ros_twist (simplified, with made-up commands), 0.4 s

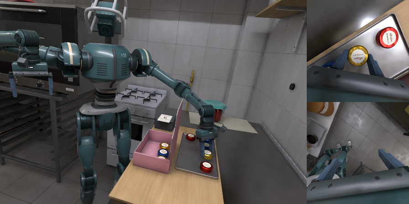R 256 -377 297, 0 0 -100, 0 -100 0, 110. L 608 323 45, 26 -1 -96, -2 -100 1, 52. Base. Camera 1094 -344 529, -80 52 -31, 52 85 10

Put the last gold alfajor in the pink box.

right_twist: {linear: {x: 0.000, y: 0.000, z: 0.000}, angular: {x: 0.00, y: 0.00, z: 0.00}}
right_gripper: {position: 0.110}
left_twist: {linear: {x: -0.144, y: 0.082, z: 0.125}, angular: {x: 0.00, y: -0.01, z: 0.09}}
left_gripper: {position: 0.050}
cmd_vel: {linear: {x: 0.000, y: 0.000}, angular: {z: 0.000}}
